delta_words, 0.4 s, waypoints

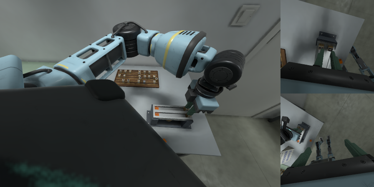R 314 82 -16, 0 100 0, 65 0 -76, 110. L 208 351 195, 0 100 0, -7 0 -100, 22. Base. Head 50 51. Camera 476, 0 78 63, 100 0 0

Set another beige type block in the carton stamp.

R right 0 L left 43 down 10 away 128 cw 1 B500500500 E499500
